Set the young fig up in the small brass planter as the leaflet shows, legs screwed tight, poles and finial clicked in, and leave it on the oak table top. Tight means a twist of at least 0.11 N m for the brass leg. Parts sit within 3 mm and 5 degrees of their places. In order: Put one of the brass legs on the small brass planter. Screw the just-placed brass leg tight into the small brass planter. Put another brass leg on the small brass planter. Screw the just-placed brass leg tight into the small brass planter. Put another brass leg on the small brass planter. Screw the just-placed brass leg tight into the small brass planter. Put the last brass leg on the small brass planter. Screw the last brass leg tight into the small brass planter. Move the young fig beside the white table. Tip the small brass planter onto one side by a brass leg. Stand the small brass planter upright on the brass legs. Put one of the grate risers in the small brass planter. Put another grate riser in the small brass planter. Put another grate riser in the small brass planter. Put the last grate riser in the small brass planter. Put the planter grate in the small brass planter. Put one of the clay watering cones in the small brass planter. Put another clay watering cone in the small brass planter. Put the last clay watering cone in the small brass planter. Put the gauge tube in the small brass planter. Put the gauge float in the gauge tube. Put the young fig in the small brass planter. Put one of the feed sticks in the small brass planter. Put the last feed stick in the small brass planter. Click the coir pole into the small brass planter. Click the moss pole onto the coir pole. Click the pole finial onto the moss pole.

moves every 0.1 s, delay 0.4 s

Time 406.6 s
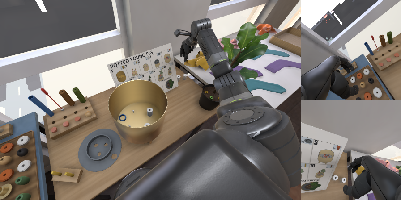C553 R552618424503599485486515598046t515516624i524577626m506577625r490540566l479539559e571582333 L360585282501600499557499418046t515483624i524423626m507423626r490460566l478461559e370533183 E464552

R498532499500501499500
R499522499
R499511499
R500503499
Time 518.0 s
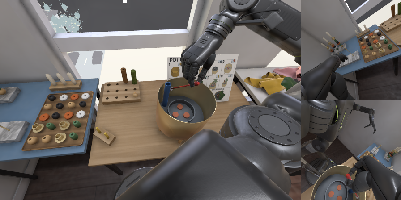C553 R533566323508598485412499452002t515534624i516559626m507544571r490541563l479539557e611542307 L361580247500600500536500407096t514531612i521376612m504375613r487375610l471379589e385547150 E464552

R495490511502500501500
R493487514503500501500
R491485516503500501500
R490485518503500502500
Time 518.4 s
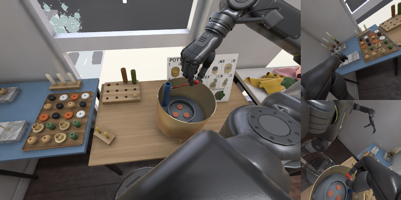C553 R533566324508599485413500452002t515534624i516559626m507544571r490541563l479539557e610543308 L361580247500600500536500407096t514531612i521376612m504375613r487375610l471379589e385547150 E464552

R490486518503500502500
R490487519503500502500
R489489519503500502500
R489490520504500502500
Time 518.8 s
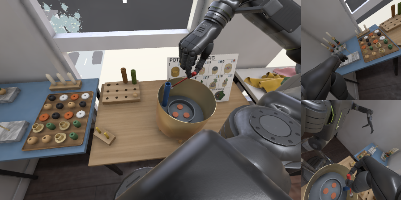C553 R530560329506599489413500452002t515534624i516559626m507544571r490541563l479539557e606544315 L361580247500600500536500407096t514531612i521376612m504375613r487375610l471379589e385547150 E464552

R489491521504500501500
R489491521504500501500
R489493520503500502500
R490494519503500502500
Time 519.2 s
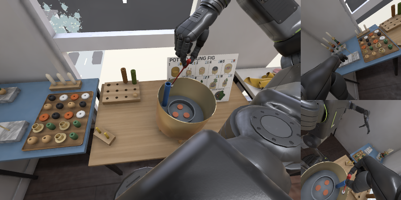C553 R526556336503600493413499452002t515534624i516559626m507544571r490541563l479539557e602544320 L361580247500600500536500407096t514531612i521376612m504375613r487375610l471379589e385547150 E464552

R492496515
R495498510502500501500
R497499505
hold
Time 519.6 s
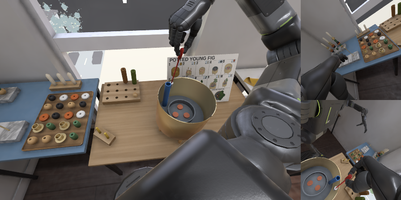C553 R521552345501600498413500452002t515534624i516559626m507544571r490541563l479539557e594545328 L361580247500600500536500407096t514531612i521376612m504375613r487375610l471379589e385547150 E464552

hold
hold
R500496500t499508498i501492498m500500499l500500499
R500491500t500510497i502490497m500500497r500500497l500500498
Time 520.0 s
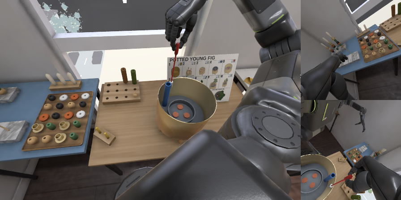C553 R519552349499600500413500452002t515534624i516559626m507544571r490541563l479539557e592545329 L361580247500600500536500407096t514531612i521376612m504375613r487375610l471379589e385547150 E464552

R500483500l501501498
R500476500m500500497l501501498
R500472499m500500497r500501497l501501498e489491508 Le500501500
R500472499t501509498m500500497l500500498
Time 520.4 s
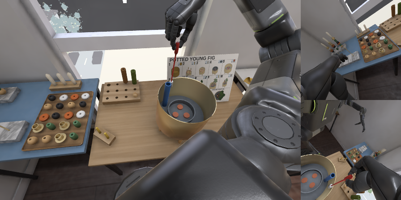C553 R519551349499600500413500452001t515535624i516558626m507544570r490541562l479540557e592545330 L361580247500600500536500407096t514531612i521376612m504375613r487375610l471379589e385547150 E464552

R500476498
R498481496m500500497r500501498l500501498
R496489493499500501500
R494496490
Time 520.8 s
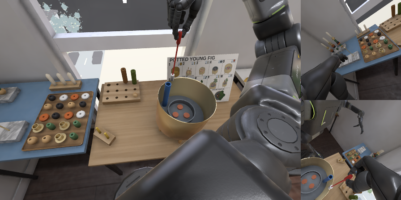C553 R520541349499600500413500452001t515535624i516558626m507544566r490541559l479541554e589543332 L361580247500600500536500407096t514531612i521376612m504375613r487375610l471379589e385547150 E464552

R493500487499500501500
R493501487498500501500
R494501489498500501500
R495501492
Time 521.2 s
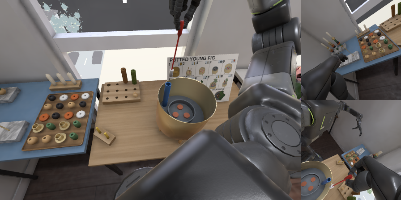C553 R519534346498600500413499452001t515535625i516558626m507544563r490542557l478542552e585540335 L361580247500600500536500407096t514531612i521376612m504375613r487375610l471379589e385547150 E464552

R497500496500500501500
hold
Rt502509497i501491497m500501500r500501499l500500499
hold
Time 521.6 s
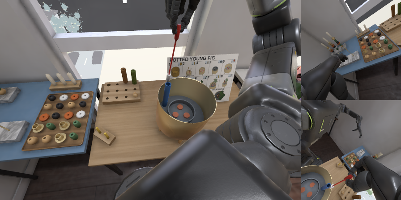C553 R516535341497600498413497452001t515535625i516558626m507544563r490542556l478542551e586541334 L361580247500600500536500407096t514531612i521376612m504375613r487375610l471379589e385547150 E464552

hold
R501500500
R502500498
R503501496
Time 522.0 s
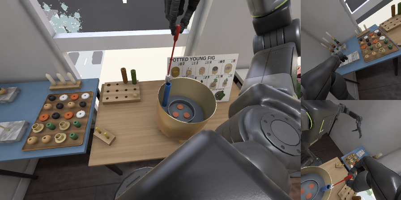C553 R515535340497600498413496452001t515535624i516558626m507545563r490543556l478542551e586541334 L361580247500600500536500407096t514531612i521376612m504375613r487375610l471379589e385547150 E464552

R503501496
R503501497
R502500498
R501500499
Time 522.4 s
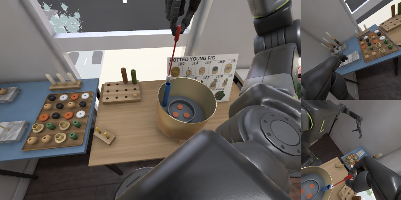C553 R516535339497600498413496452001t515535624i516558626m507545563r490543556l478542551e587541333 L361580247500600500536500407096t514531612i521376612m504375613r487375610l471379589e385547150 E464552

hold
hold
hold
R499499500
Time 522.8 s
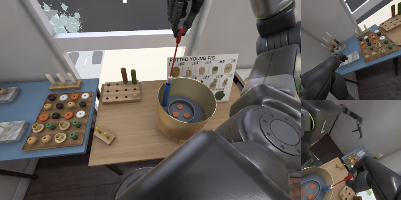C553 R517535338497600498413496452001t515535624i516558626m507545563r490543556l478542551e588541333 L361580247500600500536500407096t514531612i521376612m504375613r487375610l471379589e385547150 E464552

hold
R499500500
hold
R499501501
R499502501
R500503501
R500504500
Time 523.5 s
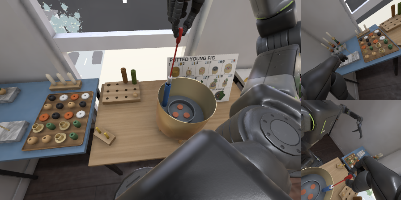C553 R517535338497600498413496451001t515535624i516558626m507545563r490543556l478542551e588541333 L361580247500600500536500407096t514531612i521376612m504375613r487375610l471379589e385547150 E464552

R500504500
R500503501
R500503501
R499503501
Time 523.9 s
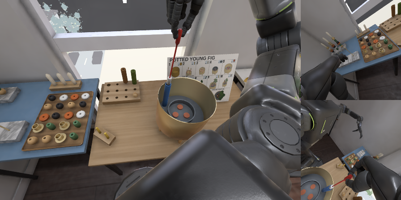C553 R517537338497600498413496452001t515535624i516558626m507545563r490543556l478542551e589542332 L361580247500600500536500407096t514531612i521376612m504375613r487375610l471379589e385547150 E464552

hold
hold
R500500500
hold
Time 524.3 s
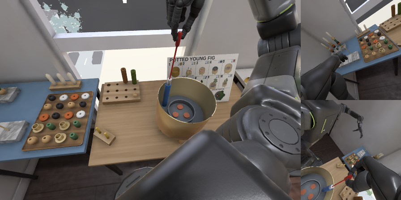C553 R517538338497600498413496451001t515535624i516558626m507545563r490543556l478542551e590542332 L361580247500600500536500407096t514531612i521376612m504375613r487375610l471379589e385547150 E464552

hold
R500505502499500500500
R499510504498500499500
R498514506497500499500
R498515506497500500500t503509498
R498516505498500500500
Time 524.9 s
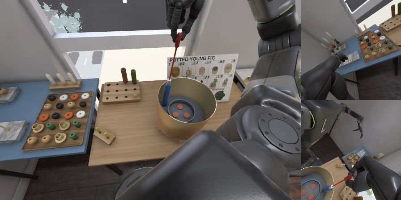C553 R517539338497600498413496451001t515535624i516558626m507545563r490543556l478542551e590543331 L361580247500600500536500407096t514531612i521376612m504375613r487375610l471379589e385547150 E464552

R499518503
R499525502499500500500
R500533501
R500538500t500509497
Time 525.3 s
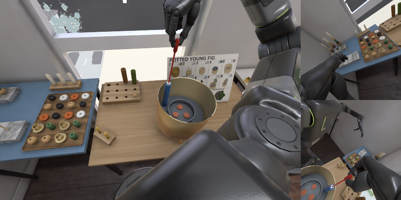C553 R516544340497600494413495452001t516535624i516558626m507545563r490543556l478542551e591544331 L361580247500600500536500407096t514531612i521376612m504375613r487375610l471379589e385547150 E464552

R500539500
R500539501
R500538501
R500534501
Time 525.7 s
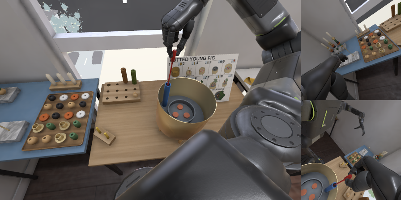C553 R516554340498600493413495452001t517535625i516558626m507545563r490543556l478542551e595546327 L361580247500600500536500407096t514531612i521376612m504375613r487375610l471379589e385547150 E464552

R499528501
R499520500
R500515500
R500512501
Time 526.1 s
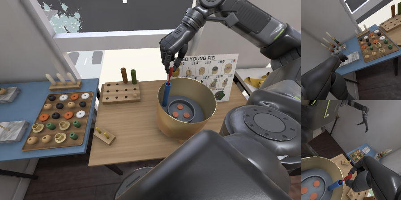C553 R516573340498600493413494452001t516535625i516558626m507545563r490543556l478542551e601546321 L361580247500600500536500407096t514531612i521376612m504375613r487375610l471379589e385547150 E464552

R500510501
R500506501
hold
hold
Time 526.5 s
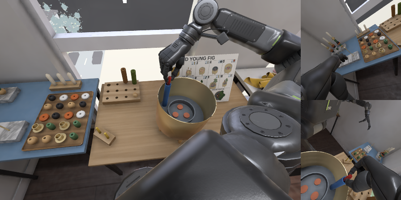C553 R516581340498600493413494452001t516535625i516558626m507545563r490543556l478542551e602546320 L361580247500600500536500407096t514531612i521376612m504375613r487375610l471379589e385547150 E464552

hold
R499499500t500505499i501495499
R499498501t501500500i500499500
Rt500499500i500501500
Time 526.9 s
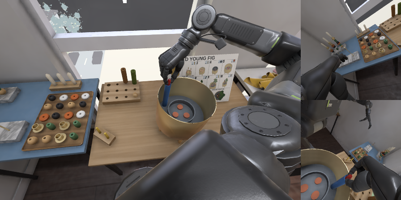C553 R516584340497600493413494452001t516535625i516558626m507545563r490543556l478542551e602546320 L361580247500600500536500407096t514531612i521376612m504375613r487375610l471379589e385547150 E464552

R500498501t500498500i500501500
R500493500t500498500i500502500
R500486501500501499500t500498500i500503500
R501479502501506499500t499493499i499508499m500498503r500498504l500499503
R504476506501513499500t499491499i499509499m500499503
